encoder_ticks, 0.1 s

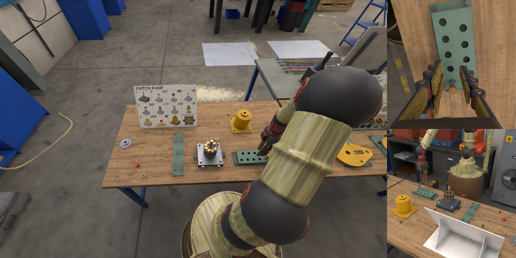R joints 56 1 37 106 1 36 -120, 286 -372 968, 1 1 -100, 89 -46 0, 28. Torso joints 249. Base. Camera 43 157 1734, 56 -25 -79, -40 -92 0
2685,2058,2464,3258,2061,2461,685,28,249,0,0,2048

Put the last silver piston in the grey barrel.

2734,2098,2465,3222,2052,2456,615,28,249,0,0,2048
